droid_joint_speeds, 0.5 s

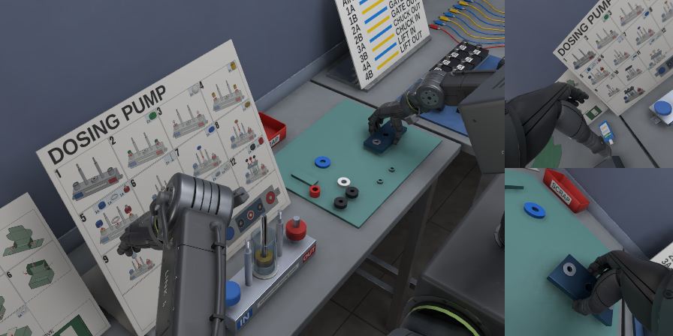R joints 108 86 -127 93 83 -34 12, 494 -498 27, 0 0 -100, 100 0 0, 50, tips 13 7 104, 18 69 105, 3 69 105, -11 69 102, -23 71 92. L joints 161 69 -133 124 94 -74 51, 438 277 302, 0 0 -100, -100 0 0, 81, tips 13 10 103, 18 -89 104, 3 -90 105, -11 -90 102, -24 -88 86. Torso joints 693. Base. Camera -7 587 934, 50 -56 -66, -76 -65 -2

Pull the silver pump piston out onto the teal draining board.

[0.08, 0.06, 0.08, 0.09, -0.04, -0.17, 0.02, 0.27, 0.001, -0.023, 0.000, 0.000, 0.019, 0.000, 0.000, 0.017, 0.000, 0.000, 0.017, 0.000, 0.000, 0.010, -0.002, 0.00, 0.00, 0.00, 0.00, 0.00, 0.00, 0.00, 0.00, 0.000, 0.000, 0.000, 0.000, 0.000, 0.000, 0.000, 0.000, 0.000, 0.000, 0.000, 0.000, 0.000, 0.000, 0.000, 0.000, 0.000, 0.000, 0.000]
